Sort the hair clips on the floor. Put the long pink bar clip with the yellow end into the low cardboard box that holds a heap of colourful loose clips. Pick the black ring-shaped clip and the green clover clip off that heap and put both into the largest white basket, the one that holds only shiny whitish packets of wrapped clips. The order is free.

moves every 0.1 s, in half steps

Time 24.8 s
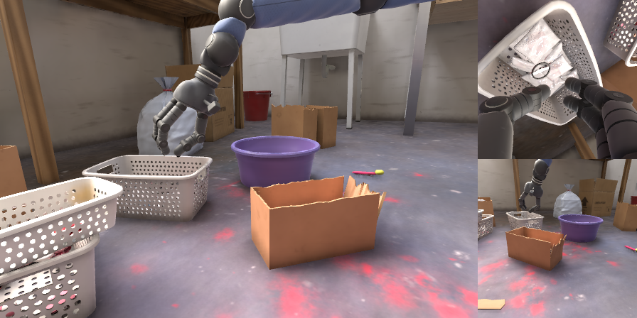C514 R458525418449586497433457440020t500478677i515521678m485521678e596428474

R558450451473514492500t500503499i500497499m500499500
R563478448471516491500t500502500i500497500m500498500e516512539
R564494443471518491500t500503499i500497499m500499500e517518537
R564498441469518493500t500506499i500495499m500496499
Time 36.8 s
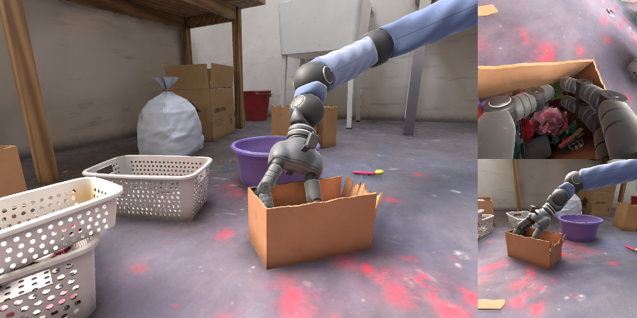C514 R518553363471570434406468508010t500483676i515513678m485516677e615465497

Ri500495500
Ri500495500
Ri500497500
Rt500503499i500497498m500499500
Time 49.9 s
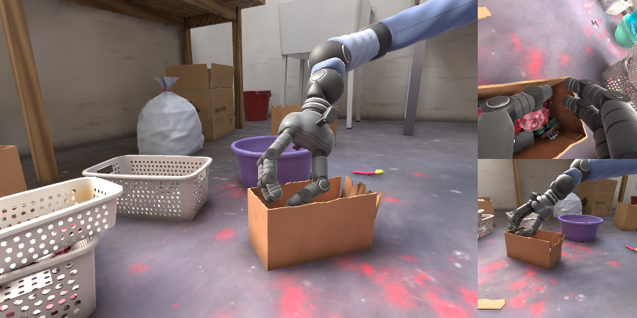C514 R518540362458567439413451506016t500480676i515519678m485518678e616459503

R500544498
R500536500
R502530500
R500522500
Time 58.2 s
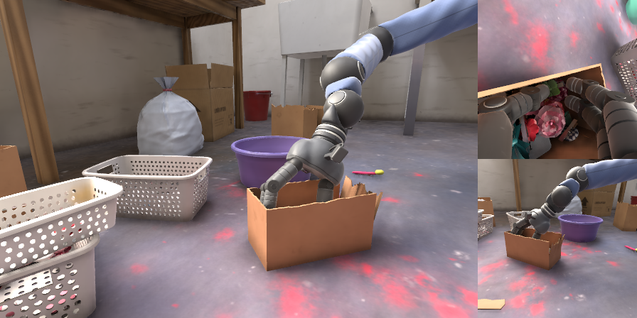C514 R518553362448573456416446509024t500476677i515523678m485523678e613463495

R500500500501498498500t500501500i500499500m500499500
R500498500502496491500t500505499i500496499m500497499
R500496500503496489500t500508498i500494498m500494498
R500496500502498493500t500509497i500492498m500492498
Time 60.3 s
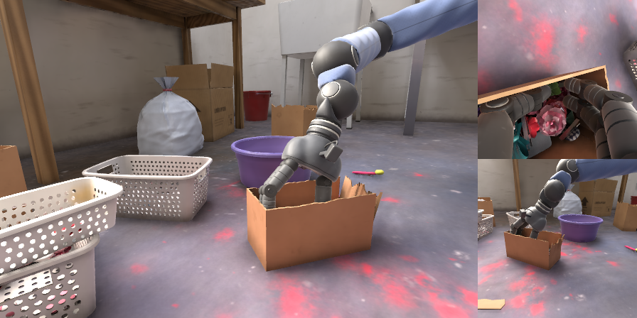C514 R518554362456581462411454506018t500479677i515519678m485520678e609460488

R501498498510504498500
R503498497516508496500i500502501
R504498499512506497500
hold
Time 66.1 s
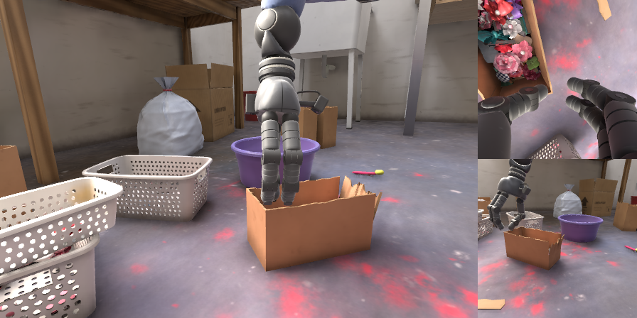C514 R513534353495594468503468405028t500474676i515524678m485524678e591425457

R500546498
R499538496
R499534496
R500530500
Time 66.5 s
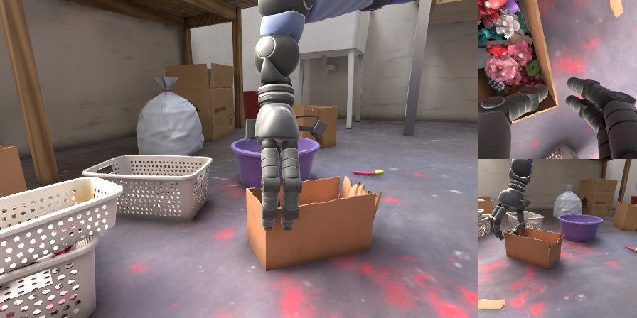C514 R513543353495594468503468405028t500474676i515524678m485524678e591431455

R500528500
R500522498e499514488
R500512500
R500500500
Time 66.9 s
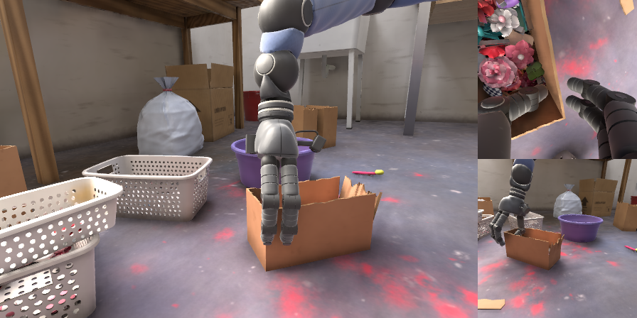C514 R513549353495594468503468405028t500474676i515524678m485524678e591433453

hold
hold
R500500498
R497502497
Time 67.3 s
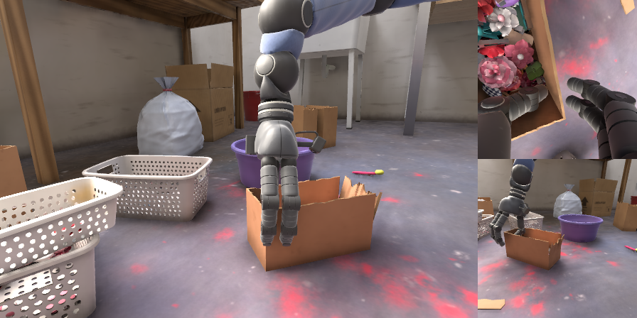C514 R513549352495594468503468405028t500474676i515524678m485524678e591433453

R497504497
R500504498
R502504500
R500502500
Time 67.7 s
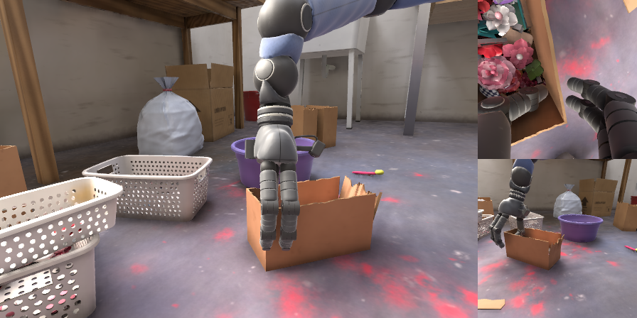C514 R512551352495594468503468405028t500474676i515524678m485524678e591435452

hold
hold
hold
R502498501
R504498501
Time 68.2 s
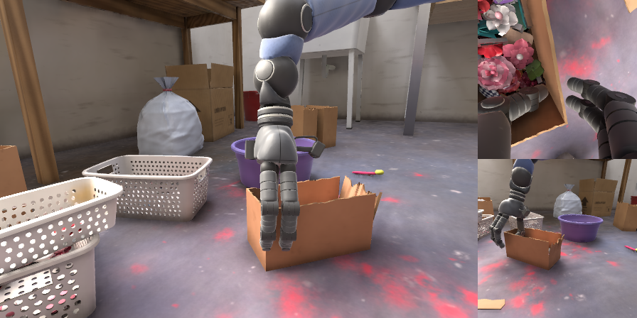C514 R512551352495594468503468405027t500475676i515524678m485524678e591435452

R507496502t500499501
R507496502
R505494503
R507494502
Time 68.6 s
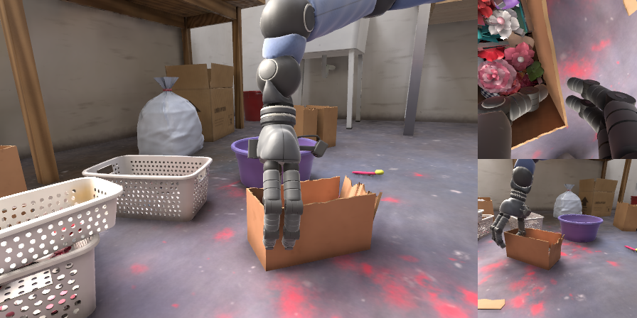C514 R514551353495594468503468405028t500474677i515524678m485524678e592435454

R507492502
R507490502t500499500
R507490502
R507492502
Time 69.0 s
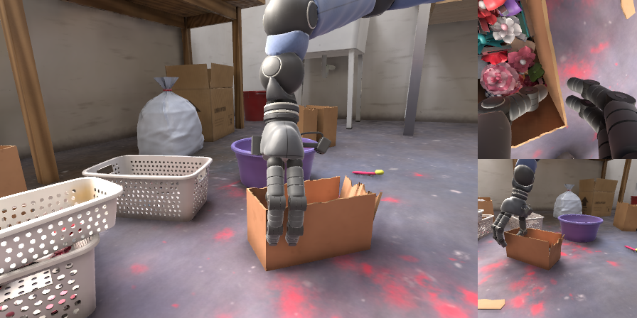C514 R515549353495594468503468405028t500473677i515524678m485524678e592434456

hold
Rt500501500
hold
R502496500
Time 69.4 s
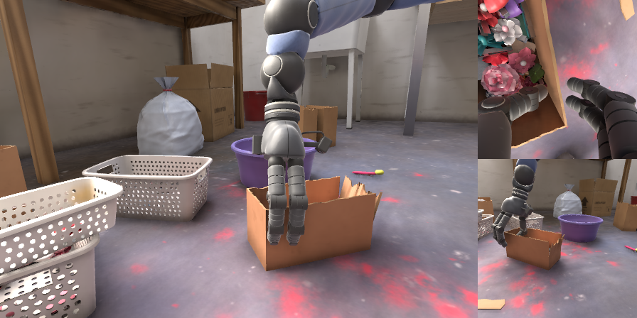C514 R516549354495594468503468405028t500474677i515524678m485524678e592434456

hold
hold
hold
R501496506504496501500
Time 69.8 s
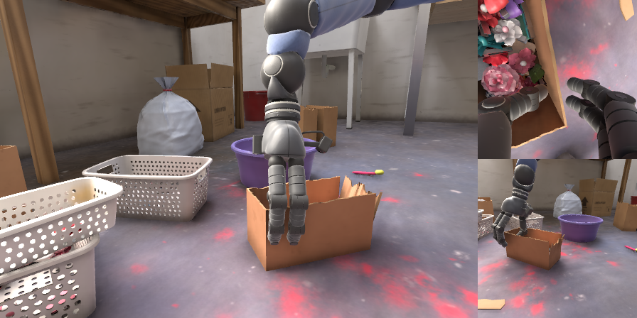C514 R516549354495595468504468405028t500474677i515524678m485524678e592434457

R503496512509492504500
R510498516514488509500
R521504518517482512500
R526508514520480514500
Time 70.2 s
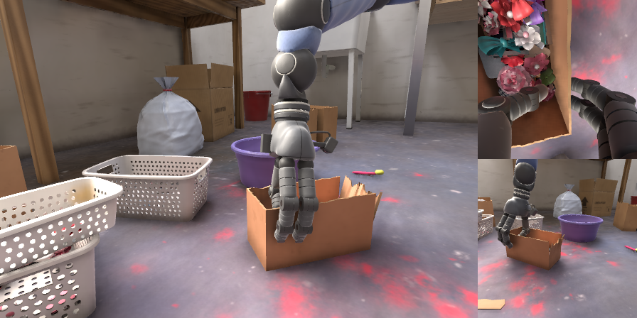C514 R519550357491597477516479404028t500474677i515524678m485524678e592430456

R525512508520482514500
R519516504517484510500
R511516503512490507500
R504510501e496500483
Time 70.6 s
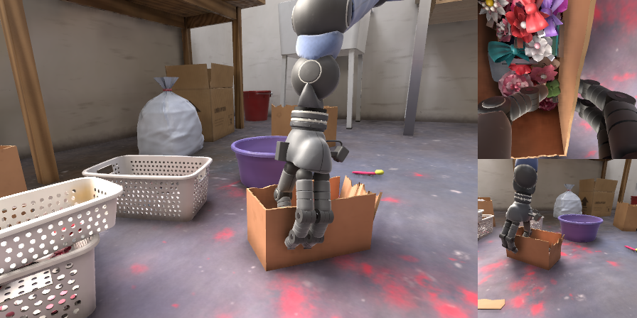C514 R522554359486598487527491404027t500474677i515524678m485524678e591429453

R502506500e497502486
R501500498
hold
hold
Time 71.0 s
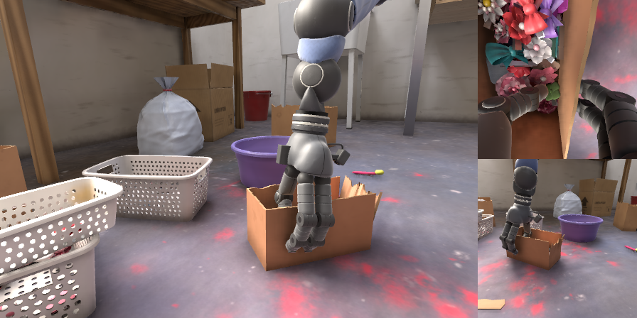C514 R522555358486598487527491404027t500474677i515524678m485524678e591428452

hold
hold
Rt500504500i500496500m500496500
Rt500506500i500494500m500494500
hold
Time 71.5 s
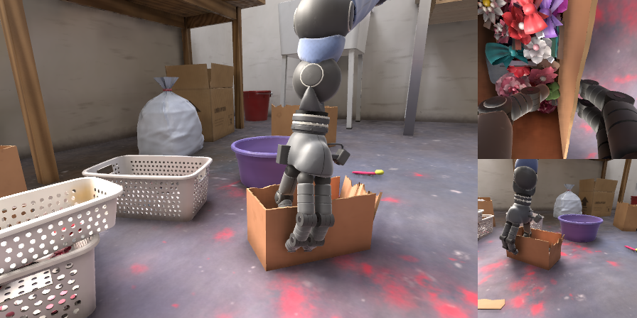C514 R522555358486598487527491404022t500477677i515521679m485522678e591428452

Rt500506500i500494500m500494500
Rt500506500i500494500m500494500
Rt500506500i500494500m500494500
Rt500506499i500499499m500499499
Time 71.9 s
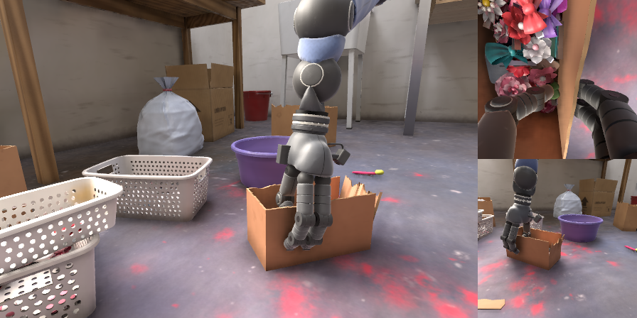C514 R522555358486598487527491404011t500483677i515516679m485517679e591428452

Rt500507499m500500499
Rt500507499i500500499
Rt500507499
Rt500503499i500496499m500496499
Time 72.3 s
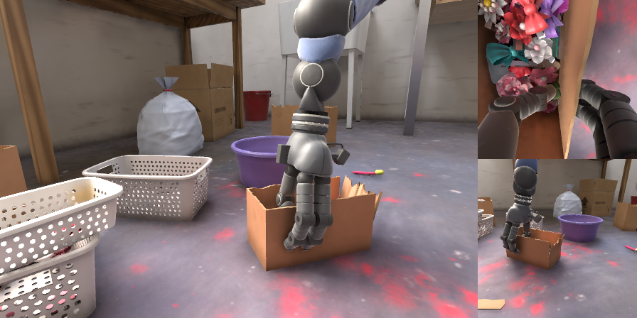C514 R522555359486598487527491404010t500487678i515518679m485519679e591428452

Rt500502498
hold
R500498500
hold
Ri500497499m500497499
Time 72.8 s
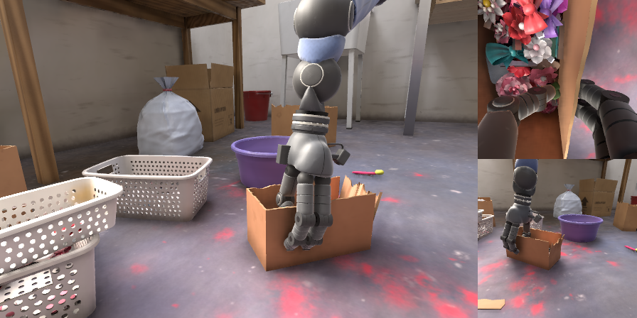C514 R522555358486598487527491404009t500486677i515517679m485518679e591428452

hold
hold
hold
hold
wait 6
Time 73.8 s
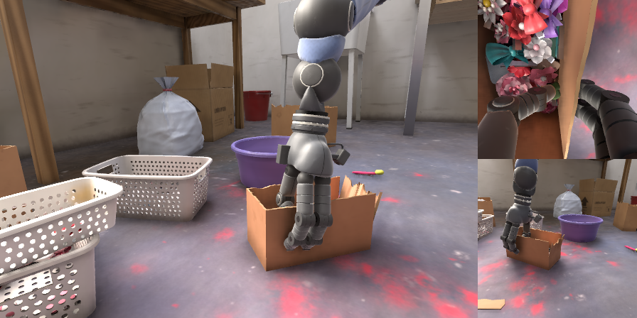C514 R522555358486598487527491404009t500486677i515517679m485518679e591428452

hold
hold
hold
hold
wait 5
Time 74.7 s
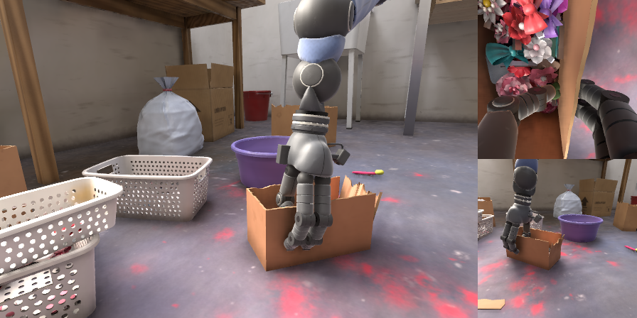C514 R522555358486598487527491404009t500486677i515517679m485518679e591428452

hold
hold
hold
hold
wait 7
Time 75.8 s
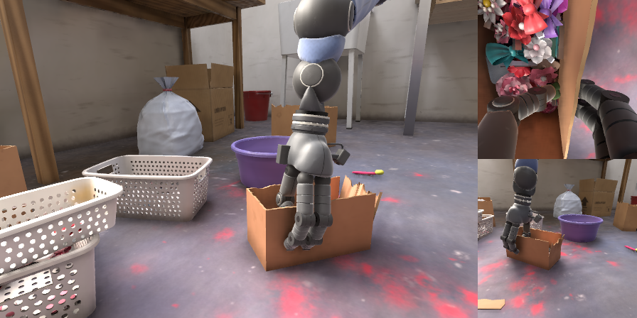C514 R522555358486598487527491404009t500486677i515517679m485518679e591428452

hold
hold
hold
hold
hold
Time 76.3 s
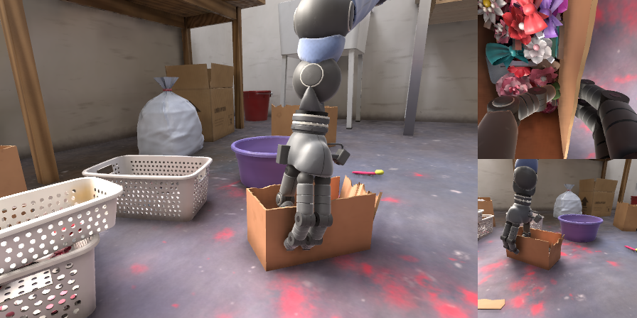C514 R522555358486598487527491404009t500486677i515517679m485518679e591428452

hold
hold
hold
hold
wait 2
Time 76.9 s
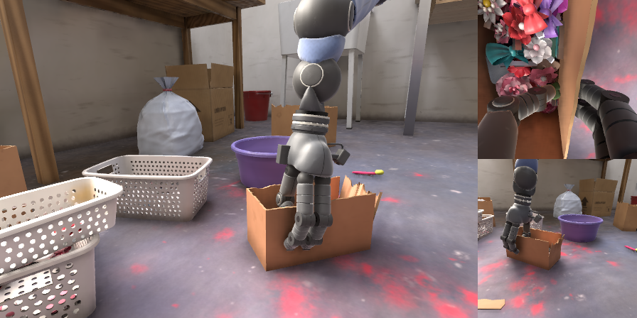C514 R522555358486598487527491404009t500486677i515517679m485518679e591428452

hold
hold
hold
hold
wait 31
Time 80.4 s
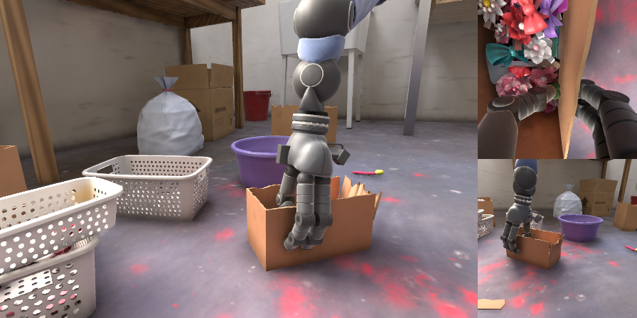C514 R522555358486598487527491404009t500486677i515517679m485518679e591428452

hold
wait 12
Rt500501499i500498499m500498499
R500496498502500500500t500492500i500505499m500505499
Rt500482500i500514499m500513499
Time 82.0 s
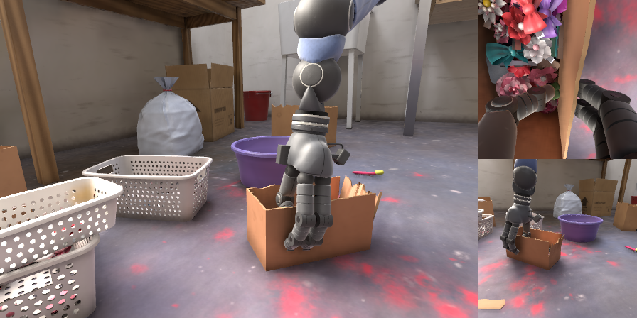C514 R522555358486598488527492404014t500483676i515519678m485519678e591428452

Rt500479500i500517500m500516500
R500496500502500501500m500513500
R500496498504500501500
R501496496504500499500t500496500m500503500
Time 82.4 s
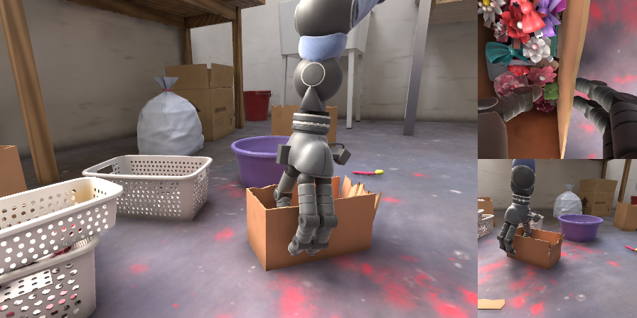C514 R522555358486598490527494404046t500465676i515534678m485534678e590428450

Rt500497500
R501496496502500500500
R499496496504500501500
R501496496504500501500
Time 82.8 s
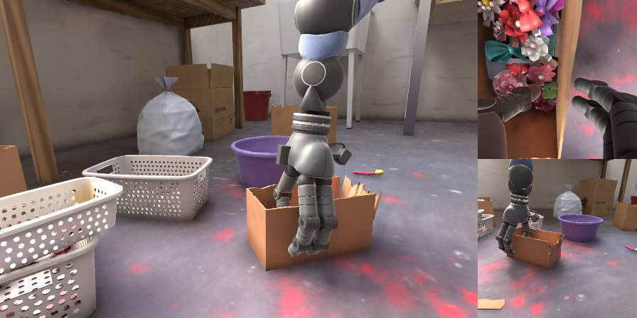C514 R522555357486599492527496404049t500463676i515534678m485534678e590427448

R501498496504500499500t500501500
R501498496504500499500
R501498496504500501500
R499498496504500501500
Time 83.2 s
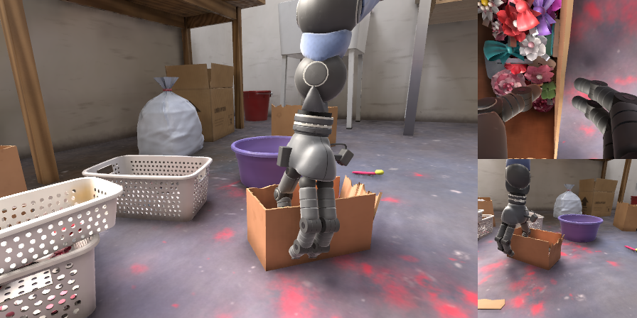C514 R522555356486599494527498404048t500464676i515534678m485534678e590427445

R499498496506500499500
R500500498
R500502498
R498504500
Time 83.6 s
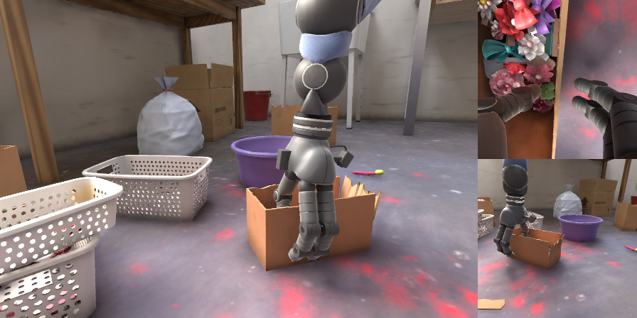C514 R522556356487599496527500404048t500464676i515534678m485534678e589427441

R498502500
R498500500
hold
hold
hold
